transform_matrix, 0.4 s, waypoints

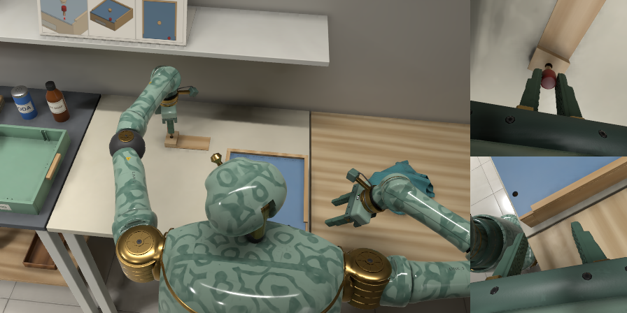R 373 -207 133, 17 59 -79, 96 -27 1, 61. L 690 316 72, 0 1 -100, -97 -25 0, 20. Base. Camera -367 -3 1213, 64 6 -77, 11 -99 2
right matrix: 0.204 0.964 0.170 0.373 0.762 -0.266 0.591 -0.207 0.615 0.009 -0.789 0.133; gripper: 0.061
left matrix: 0.253 -0.967 -0.005 0.690 -0.967 -0.253 0.014 0.316 -0.015 0.001 -1.000 0.072; gripper: 0.020
base: 0.000 0.000 0.000

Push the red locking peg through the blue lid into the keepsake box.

right matrix: 0.204 0.964 0.171 0.373 0.762 -0.266 0.591 -0.207 0.615 0.010 -0.789 0.133
left matrix: 0.253 -0.967 -0.006 0.690 -0.967 -0.253 0.014 0.316 -0.015 0.003 -1.000 0.089; gripper: 0.011
